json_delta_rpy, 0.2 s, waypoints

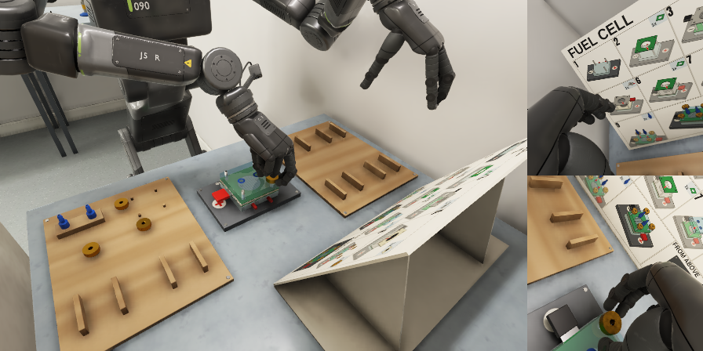R 515 35 59, -1 0 -100, 88 48 -1, 28, tips 13 26 124, 25 68 125, 6 69 126, -10 41 59, -22 40 54. L 618 225 235, 0 -1 -100, -94 -33 0, 96, tips 15 12 123, 21 -106 124, 4 -106 125, -13 -107 122, -28 -105 102. Base. Camera 889 -249 446, -63 45 -64, 56 83 3

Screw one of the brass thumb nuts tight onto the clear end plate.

{"right": {"position": {"x": 0.9, "y": -0.5, "z": 0.1}, "rotation": {"roll": 0.5, "pitch": 0.0, "yaw": 20.5}, "thumb": {"thumb_x": 1.3, "thumb_y": 0.0, "thumb_z": 0.0}, "index": {"index_x": -1.0, "index_y": -0.3, "index_z": 0.0}, "middle": {"middle_x": 0.0, "middle_y": -1.0, "middle_z": 0.0}, "ring": {"ring_x": 0.0, "ring_y": -2.0, "ring_z": 3.4}, "little": {"little_x": 1.0, "little_y": 0.2, "little_z": 1.5}}, "left": {"position": {"x": 0.0, "y": -0.2, "z": -0.4}, "thumb": {"thumb_x": 0.1, "thumb_y": -0.3, "thumb_z": 0.1}, "index": {"index_x": -0.1, "index_y": 0.0, "index_z": 0.1}, "middle": {"middle_x": 0.0, "middle_y": 0.0, "middle_z": -0.1}, "ring": {"ring_x": 0.1, "ring_y": 0.9, "ring_z": -0.1}, "little": {"little_x": -0.2, "little_y": -0.4, "little_z": 0.0}}, "base": {"forward": 0.1, "left": 0.0, "turn_left": 0.0}}
